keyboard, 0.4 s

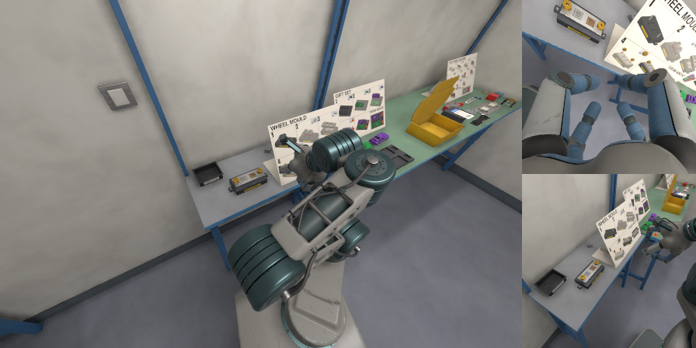R 122 457 437, -9 81 59, 99 -1 15, 43, tips 0 -31 158, 31 0 158, 0 31 158, -31 0 158. Base. Camera 761, 0 74 67, 100 0 0

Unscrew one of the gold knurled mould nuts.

> a21 r7 w14 k1 j10
